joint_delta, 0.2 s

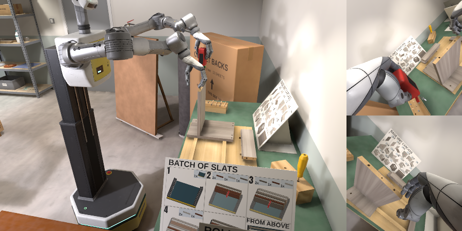R joints 94 51 -87 109 66 -76 78, 688 -105 1076, -9 -13 -99, 99 5 -10, 40, tips 14 22 135, 25 79 135, 6 79 136, -11 79 132. L joints 85 72 -72 111 76 -60 47, 695 234 1137, -1 -3 -100, -95 31 0, 35, tips 14 -24 134, 22 -76 136, 6 -76 135, -11 -69 131. Torso joints 859. Base. Camera 846 -1299 1509, -20 87 -45, 98 21 -3

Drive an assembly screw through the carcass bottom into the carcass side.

R519412481448478470547499t500500500i500500500m500500500r500500500 L543440498467485449572485t497449476i499533487m500520491r500500500 B500500500
